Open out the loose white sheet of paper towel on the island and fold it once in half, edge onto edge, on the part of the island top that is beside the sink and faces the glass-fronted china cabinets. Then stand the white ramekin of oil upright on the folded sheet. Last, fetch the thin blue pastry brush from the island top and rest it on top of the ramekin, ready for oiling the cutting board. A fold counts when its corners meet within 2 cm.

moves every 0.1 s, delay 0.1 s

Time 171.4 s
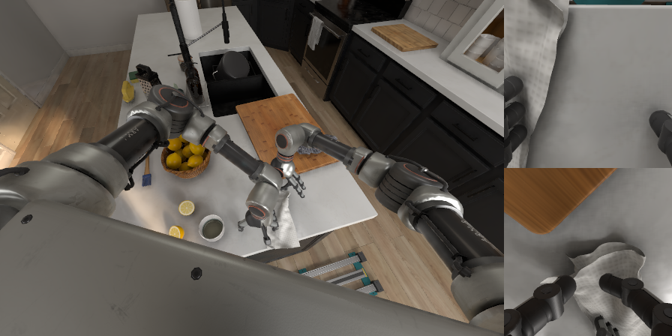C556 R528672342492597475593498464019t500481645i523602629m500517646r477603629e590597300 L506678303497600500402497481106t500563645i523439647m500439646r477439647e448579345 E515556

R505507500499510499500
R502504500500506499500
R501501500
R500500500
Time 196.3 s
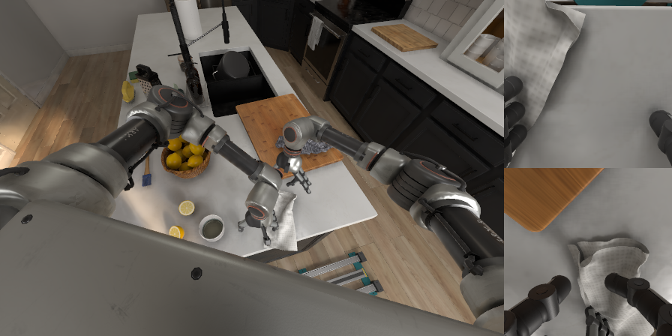C556 R532664343492597477594500466028t500476645i523600632m500522646r477602629e596594299 L506679303497600499402497479106t500563645i523439647m500439646r477439647e448579345 E515556

L497503498500491501500
L497503499500491501500m500502501
L497502500500491502500i500502500
L497502500500491502500
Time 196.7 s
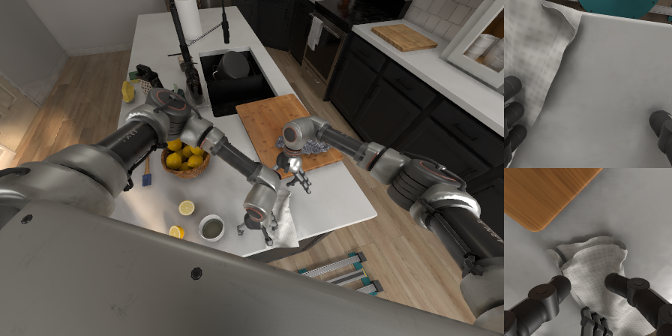C556 R532664343492597477594500466028t500476645i523600632m500522646r477602629e596594299 L505679302498600499406498466107t500563645i523438647m500438646r477439646e446581344 E515556

L497503499500491502500m500503501
L497502500499491501500
L498502501499491501500m500504501
L498502501500491502500i500502501
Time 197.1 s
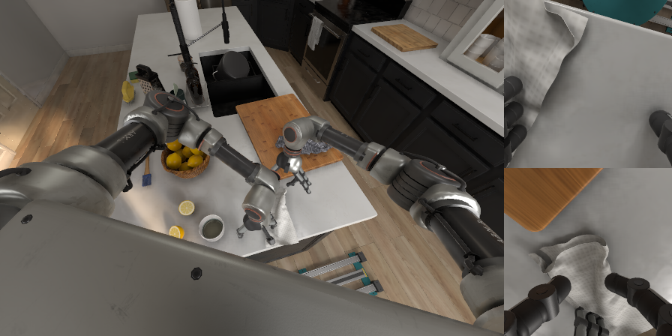C556 R532664343492597477594500466028t500476645i523600632m500522646r477602629e595594299 L504679301498600498411498454107t500562645i523439646m500438647r477439646e444583344 E515556

L498503502500492502500m500504501
L499503501499495501500
hold
L499503501500499502500
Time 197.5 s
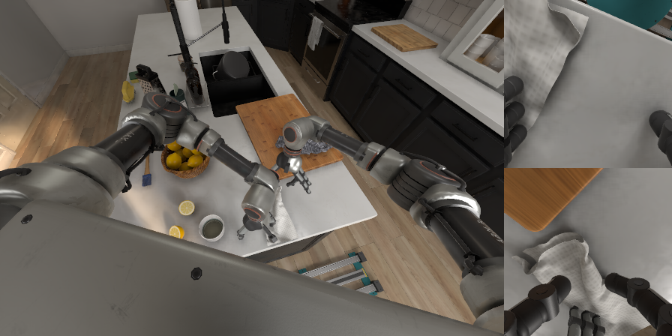C556 R532664343492597477594500466028t500476645i523600632m500522646r477602629e596594299 L504679302499600499416498447107t500563645i523439647m500438647r477439646e443583344 E515556

Li500501500m500504500
hold
hold
hold
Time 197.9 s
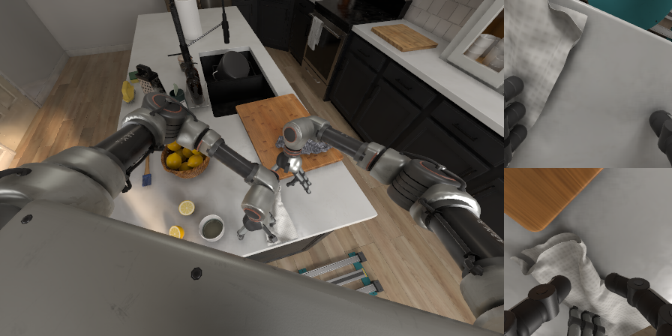C556 R532664343492597477594500466028t500476645i523600632m500522646r477602629e596594299 L504679302498600499416498446106t500563645i523439646m500439646r477439647e443583344 E515556

Lm500503501
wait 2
L499494501t500502500i500498501m500501501r500498500
L499485501t500503500i500497501m500499501r500497500
L498478501m500497500
L494475500t500502500i500498500m500496500r500498500
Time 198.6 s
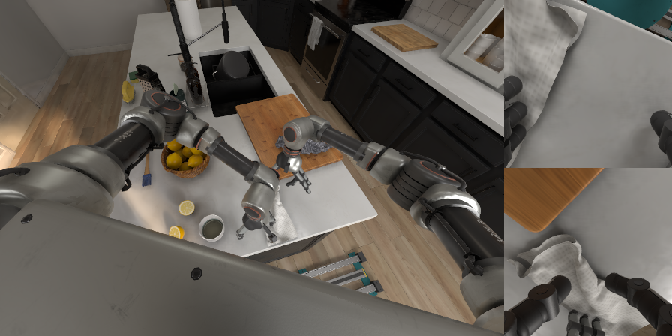C556 R532664343492597477594500466028t500476645i523600632m500522646r477602629e596594299 L503674302497600499416497446108t500565645i523437647m500439647r477437647e442580345 E515556

L485476498500503500500t500504499i500496499m500494499r500496500
R499500498500499500500t500497500m500503500 L475477497500506500500
R496499492502495500500t500492500m500508500 L467479496500508500500t500503500
R494498485503491499500t500487500m500513500 L461481496500509499500i500499500
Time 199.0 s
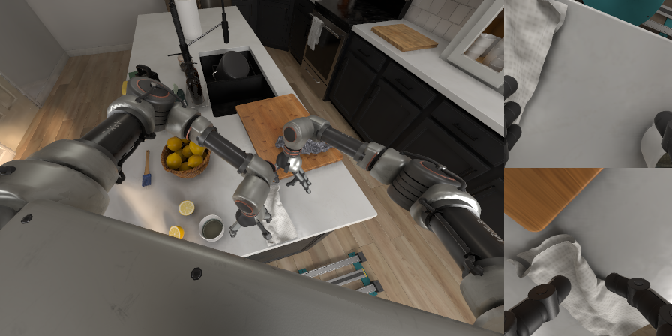C556 R532664343492597478595500468031t500475645i523600632m500523647r477602629e596594299 L495664301498600499413498451117t500568645i523433647m500434647r477433646e433571347 E515556

R492498479504487499500 L459484495500510499500m500499500
R491497475505485500500 L458488495499509500500
R491497473505484500500 L458492495499509501500
R491497474505484500500 L459494495500509501500
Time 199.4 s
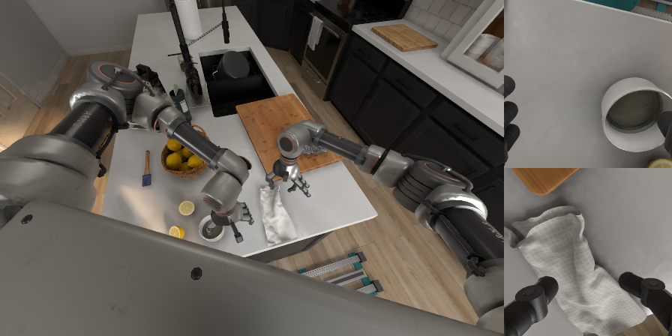C556 R529663335496598483599501484052t500465645i523600632m500534647r477602629e599594298 L480658299499600499407499462119t500569645i523432647m500432646r477432646e420566346 E515556

R491498474505485500500 L468497497500507501500
R491498474504485499500 L478498498500504501500
R492498478504487499500 L489499499500502501500
R493498483503489500500
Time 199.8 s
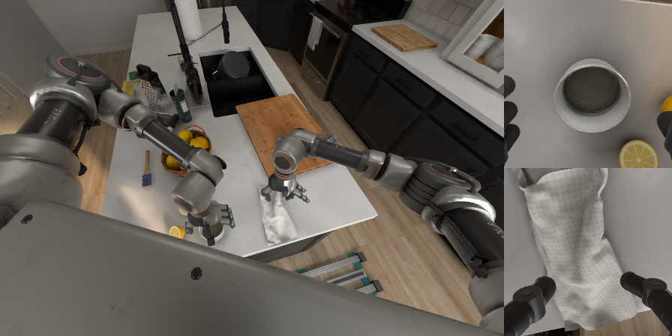C556 R525662323500600490600500508054t500463645i523600632m500535646r477602629e601593297 L466656298499600499404499472119t500569645i523433647m500432646r477432646e407561343 E515556

R497499491
R500500498500498500500
R500500500
hold
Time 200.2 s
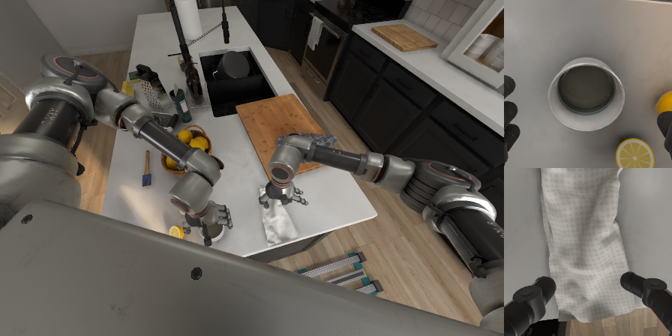C556 R523661319501600493598500518054t500463645i523600632m500535646r477602629e601593297 L465656298498600499404498473119t500569645i523433647m500432646r477432646e406561343 E515556

hold
hold
R497501508499499499500t500506500i500503498m500495500
R493502516498497498500t500511500m500489500 L501500499
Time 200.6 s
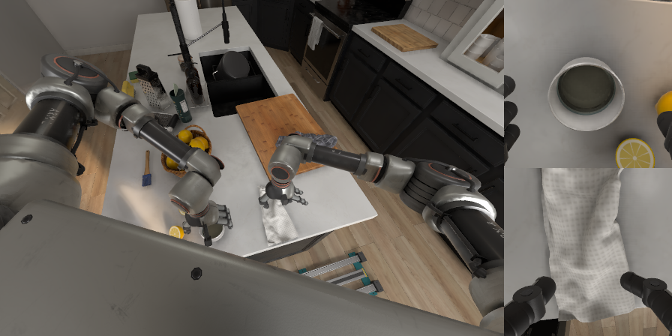C556 R523661319502600493598500518054t500463645i523600631m500535646r477602629e600593298 L465656298498600499404498473119t500569645i523433647m500432646r477432646e406561343 E515556

R490503524497496498500t500512500m500488500 L507501499500501500500
R488504528497495497500t500503499m500496499 L515502498
R487504530497494497500t500514496i500497503m500481494r500497503 L526502495500502499500
R487504530496494497500t500505500i500501500m500496500r500501500 L534503493500502499500
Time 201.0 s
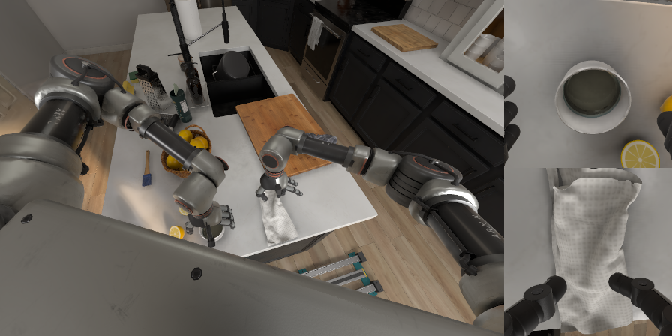C556 R520663328506599489597497524034t500473645i523602629m500525646r477602629e592592302 L468656297498600499404498474119t500569645i523433647m500432646r477432646e411562344 E515556

R488504530497494497500t500510498i500498501m500487497r500498502 L537506493500503499500
R488504529497495497500t500498502i500501499m500505503r500501499 L536509494500503499500
R489503524498496498500t500498501i500503498 L531512495500503500500
R492502517499496498500i500504496 L527515497500502501500
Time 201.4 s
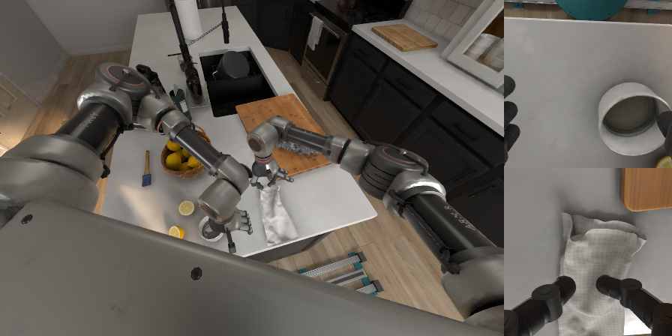C556 R513664342512598483594495533019t500480644i523599632m500516645r477601631e572589307 L485660294499600499402499478119t500569645i523433647m500432646r477432646e432570347 E515556

R496501509i500502498 L524518497500502502500
L522519498500503502500
L518517498
L513513499500502501500
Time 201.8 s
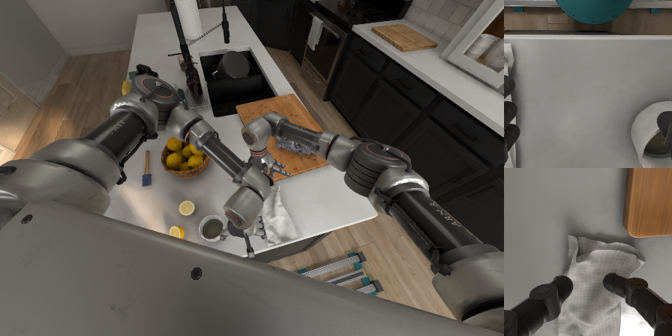C556 R512665345514597482593493536025t500478645i523602629m500521647r477601631e569588307 L494667293496600499402496481119t500569645i523433647m500432646r477432646e442575346 E515556

L506507499
hold
hold
hold
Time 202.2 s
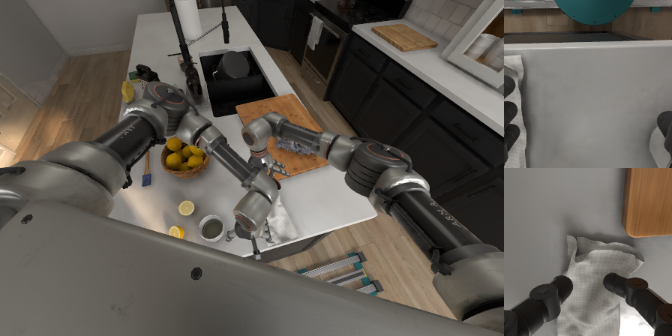C556 R512665345514598483593493536025t500478645i523602629m500521647r477601631e569588307 L497670292495600499402495483119t500569645i523433647m500432646r477432646e446577345 E515556

L501504501
L501509501499499500500
L501511500
L500510499
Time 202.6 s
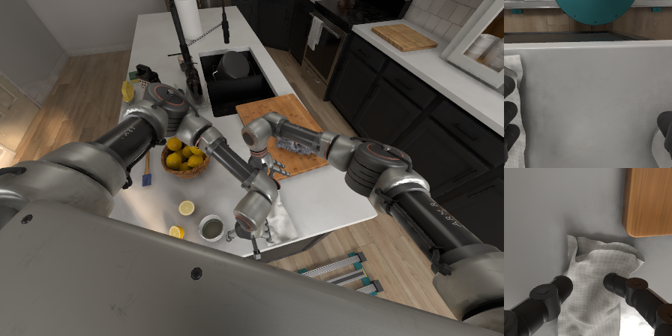C556 R512665346514598483593493536025t500478645i523602629m500521647r477601631e569588308 L498672293495600499402495482119t500569645i523433647m500432646r477432646e446578345 E515556

L500508498
L501507497
L501506497
L501506497
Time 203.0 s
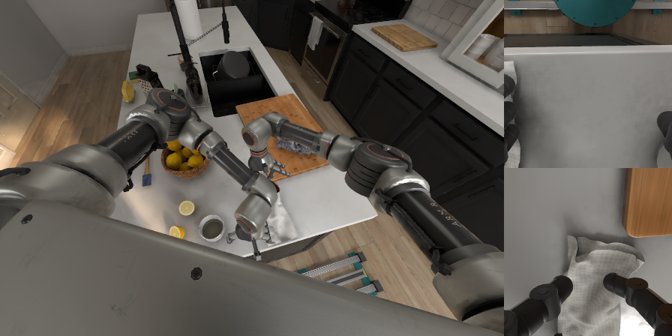C556 R512665345514598483593493536025t500478645i523602629m500521647r477601631e569588307 L498676292495600498402495482119t500569645i523433647m500432646r477432646e447581344 E515556

L501506497
L500505498
L500503499
hold
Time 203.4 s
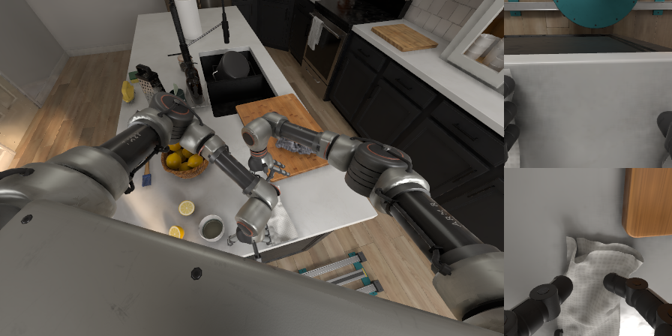C556 R512665345514598483593493536025t500478645i523602629m500521647r477601631e569588307 L498678291495600498402495482119t500569645i523432647m500432646r477432646e447583343 E515556

hold
L500496500
L500491501
L501487503
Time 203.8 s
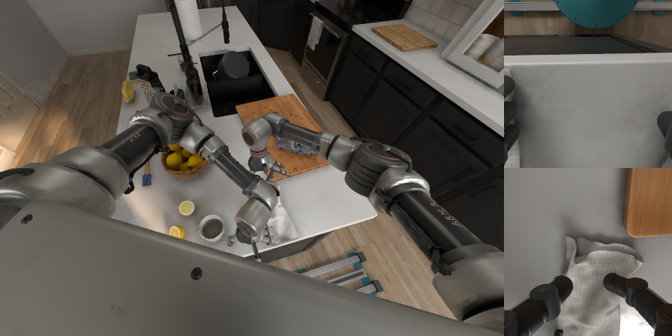C556 R512665345514598483593493536025t500478645i523602629m500521647r477601631e569588307 L498677290495600499402495482119t500569645i523432647m500432646r477432646e447582344 E515556

L501486506
L501487508
L501489509
L500493506
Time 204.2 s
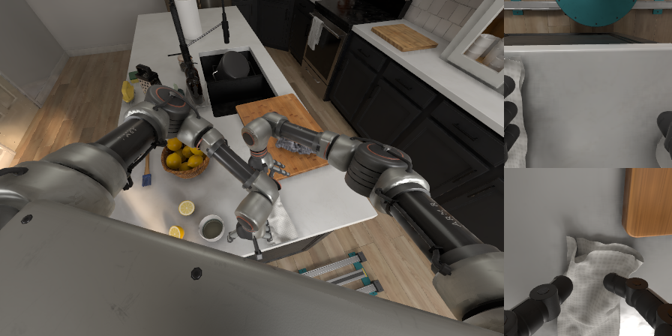C556 R512665345514598483593493536025t500478645i523602629m500521647r477601631e569588308 L499672293495600499402495482119t500569645i523432647m500432646r477432646e446578345 E515556

hold
hold
hold
L501500500e500503499
Le493511497
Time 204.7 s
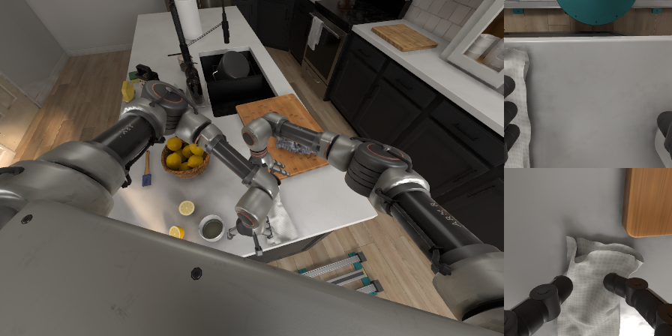C556 R512665345514598483593493536025t500478645i523602629m500521647r477601631e569588307 L499670294495600498402495482119t500569645i523432647m500432646r477432646e445577346 E515556

L500500500e487518495
L501500504501501500500e488515496
L505500512e494505499
L509499520
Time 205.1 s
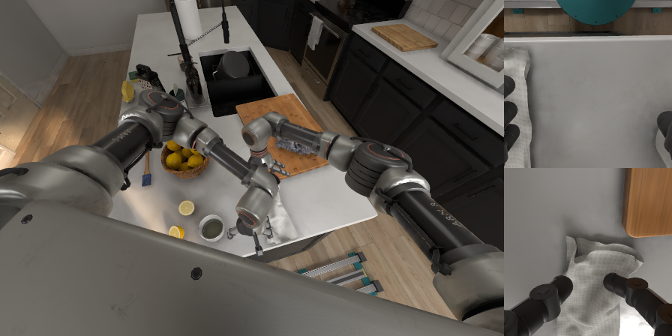C556 R512665345514598483593493536025t500478645i523602629m500521647r477601631e569588307 L500670296495600499402495483119t500569645i523432647m500432646r477432646e441582344 E515556

L512499526500501500500
L513499529500502500500
L513499529500502500500
L511501524
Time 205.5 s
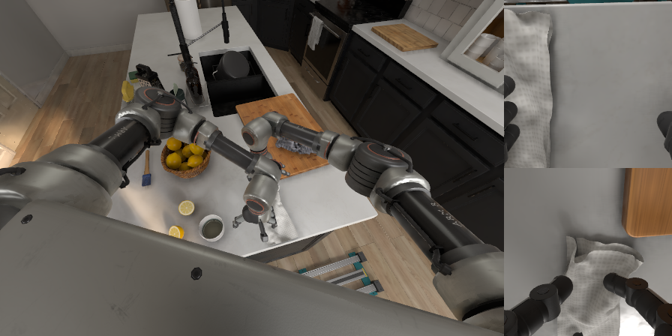C556 R512664345514598483593493536025t500478645i523602629m500521647r477601631e569588307 L504669307494600499401494485119t500569645i523432647m500432646r477432646e441579345 E515556

L508505516501501500500
L505508510
L504510505
L503511502
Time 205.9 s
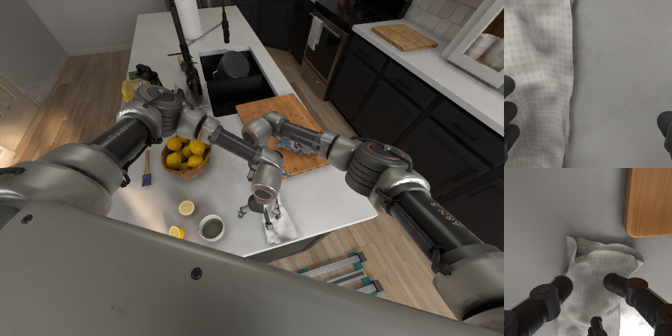C556 R512664345514598483593493536025t500478645i523602629m500521647r477601631e569588308 L508671313494600500401494486119t500569645i523432647m500432646r477432646e442579345 E515556

L502511501e499512496
L502511501e497513496
L501511501
L501508500
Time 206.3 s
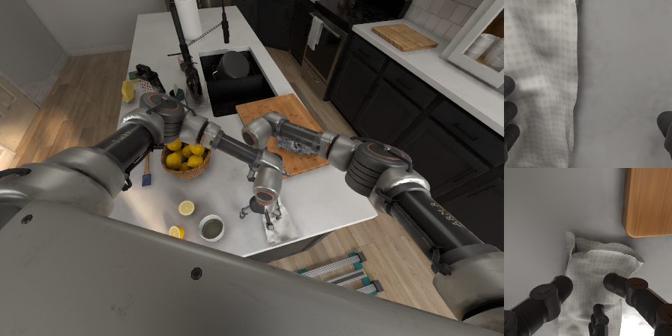C556 R512665345514598483593493536025t500478645i523602629m500521647r477601631e569588307 L509677314494600500401494486119t500569645i523432647m500432646r477432646e443584343 E515556

L501504501
hold
hold
L500501500
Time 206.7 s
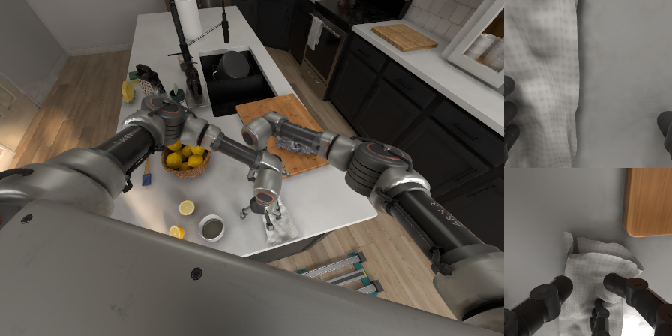C556 R512664346514598483593493536025t500478645i523602629m500521647r477601631e569588308 L509678314495600500401495486119t500569645i523432646m500432646r477432646e442585343 E515556

hold
R501500500500501500500t500496500m500503500 L500499500
R506499501500506501500m500504500 L500492500
R511498502500511501500 L499483499
R515498502500514501500t500498500 L497476498
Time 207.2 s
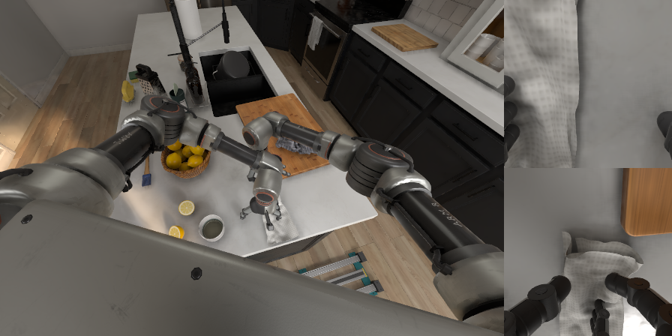C556 R514664346512598482595494530031t500475645i523602629m500524647r477601631e572588307 L509675314495600500401495486119t500569645i523433647m500432646r477432646e442582344 E515556

R518498501500516502500 L494472497
R518497501500518502500 L487473494500498499500
R518497501499518502500 L478476491500496498500
R517497501499517502500 L468482489500493498500
